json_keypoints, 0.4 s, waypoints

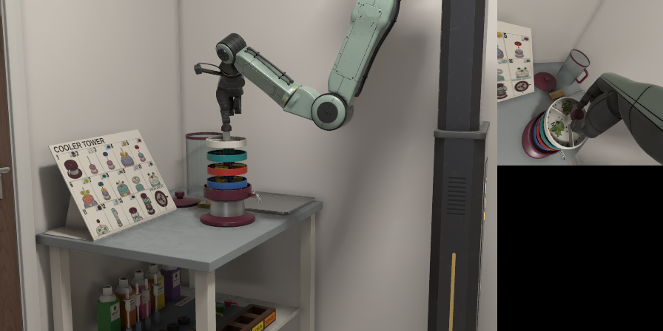R 584 -119 303, 0 0 -100, 39 -92 0, 16, tips 18 31 149, 20 80 151, 8 54 76, -13 52 67. Camera -238 1842 548, 35 -92 -17, -93 -36 -1
{"arm": {"points": [585.0, -118.7, 423.1, 577.3, -102.0, 303.1, 591.5, -135.6, 303.1], "thumb": [17.9, 31.4, 149.1], "index": [20.2, 79.9, 150.5], "middle": [8.3, 54.0, 75.6], "ring": [-13.4, 52.2, 67.4]}}

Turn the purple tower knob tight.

{"arm": {"points": [584.1, -119.7, 423.6, 565.7, -109.3, 303.6, 603.0, -130.2, 303.6], "thumb": [18.0, 26.8, 148.7], "index": [20.2, 83.0, 150.3], "middle": [8.3, 53.3, 76.3], "ring": [-13.4, 51.7, 68.4]}}
